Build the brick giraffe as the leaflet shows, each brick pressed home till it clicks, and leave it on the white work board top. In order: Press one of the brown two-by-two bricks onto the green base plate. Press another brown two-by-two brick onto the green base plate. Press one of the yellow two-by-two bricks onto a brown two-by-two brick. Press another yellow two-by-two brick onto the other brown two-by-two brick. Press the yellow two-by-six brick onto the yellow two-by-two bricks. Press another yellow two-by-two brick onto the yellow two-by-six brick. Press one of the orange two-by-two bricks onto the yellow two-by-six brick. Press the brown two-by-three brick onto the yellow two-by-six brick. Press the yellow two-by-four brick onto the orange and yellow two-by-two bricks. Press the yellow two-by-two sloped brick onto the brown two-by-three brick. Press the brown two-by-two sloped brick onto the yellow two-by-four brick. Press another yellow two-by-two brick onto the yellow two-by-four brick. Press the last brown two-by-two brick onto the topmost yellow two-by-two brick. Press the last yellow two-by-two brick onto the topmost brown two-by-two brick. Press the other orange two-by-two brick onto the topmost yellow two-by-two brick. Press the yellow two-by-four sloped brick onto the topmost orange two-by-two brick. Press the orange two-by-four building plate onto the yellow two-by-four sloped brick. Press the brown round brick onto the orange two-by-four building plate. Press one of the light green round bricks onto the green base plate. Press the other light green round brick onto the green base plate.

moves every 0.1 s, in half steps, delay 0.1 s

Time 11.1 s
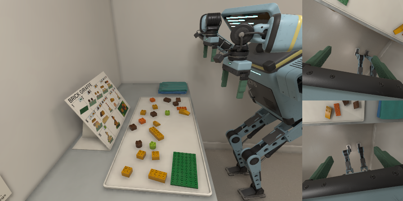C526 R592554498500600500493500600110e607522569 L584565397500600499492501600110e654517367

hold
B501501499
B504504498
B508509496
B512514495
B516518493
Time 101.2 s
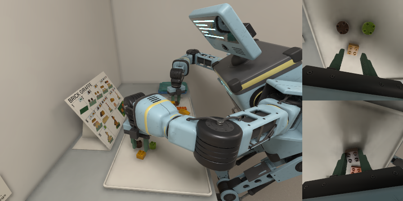C526 R543628494500600500595500532030e581561559 L488618377500600500592500461044e540562320

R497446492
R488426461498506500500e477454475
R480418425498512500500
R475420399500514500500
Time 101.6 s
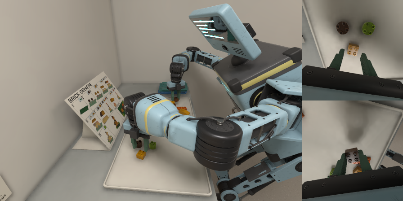C526 R541616488500600500596500529031e579556557 L489618377500600500592500461044e540563320

R472430386500516500500
R472436384500518500500e432450406
R472436384498518500500e442450401
R472436388498516500500e453454398
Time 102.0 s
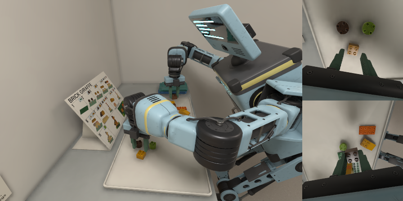C526 R535600464500600501599500517030e563544538 L488618377500600500592500461044e540563320

R473446397498514500500
R481484430498510502500
R491522467500506502500
R499526492
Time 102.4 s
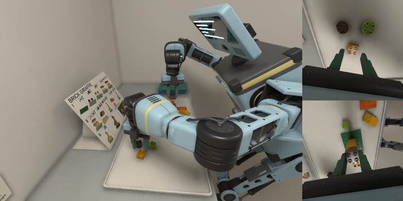C526 R531593446500600500600500508030e555537519 L488618377500600500592500461044e540563320

R500510500
hold
hold
R500502500
R498506500
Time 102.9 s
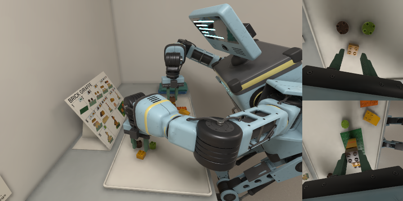C526 R530595445500600500600500507030e554538518 L489618377500600500592500461044e540563320

R498510500
R500512500
R500518500
R500524500
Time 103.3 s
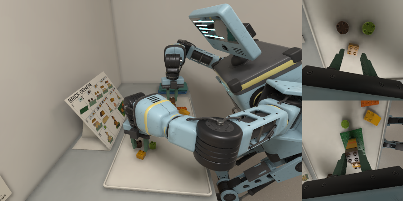C526 R530597445499600500600501507030e554539518 L489618377500600500592500461044e540563320

R500522500
hold
hold
R500520500498500502500
hold
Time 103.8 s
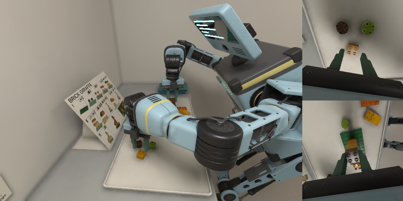C526 R530598445499600501600501507030e553540518 L489618377500600500592500461044e540563320

R500520500496500500500
R500520500494500497500
R500520500498500496500
R498520498503500494500
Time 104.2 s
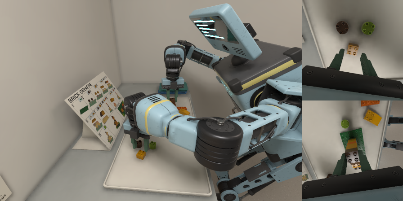C526 R530598445499600499600501507030e554540519 L489618377500600500592500461044e540563320

R500520498504500498500
R500520500504500502500
R500520500500500502500
hold
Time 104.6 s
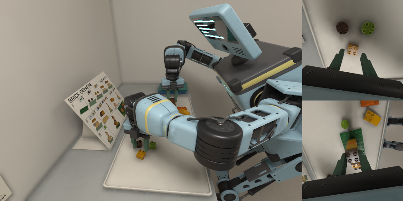C526 R530598445500600501600500507030e553540517 L489618377500600500592500461044e540563320

R500520500498500500500
hold
hold
R500510500 L500524500
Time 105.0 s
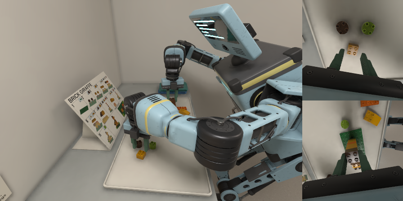C526 R530598445500600501600500507030e553540518 L489618377500600500592500461044e540563320

R500504500 L500546500
R500502500 L500548500
L500534500500502500500
L500518500
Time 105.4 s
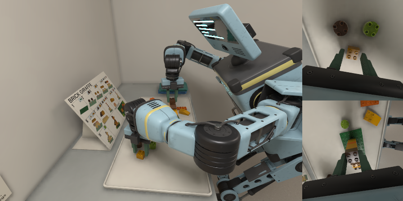C526 R530598445500600500600500507030e553540518 L489625377500600500592500461044e540566320

hold
hold
R500502500500500500511 L500502500500500500476
hold
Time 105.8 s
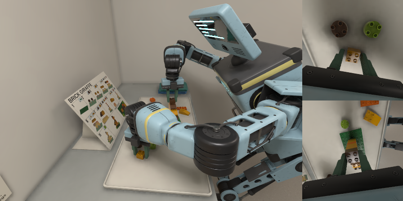C526 R530598445500600500600500507030e553540518 L489627377500600500592500460043e540567320

L500500500
hold
hold
hold
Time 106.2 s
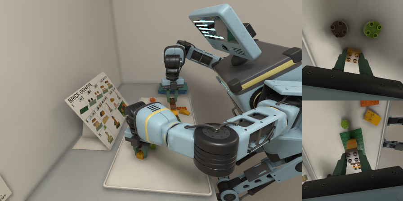C526 R530598445500600500600500507040e553540518 L489627377500600500592500460031e540567320

hold
hold
R498472502e508480499 L500474500
R495448510500498500500 L505448507500498500500
R481464550500490500500 L522430537500492500500e495464513
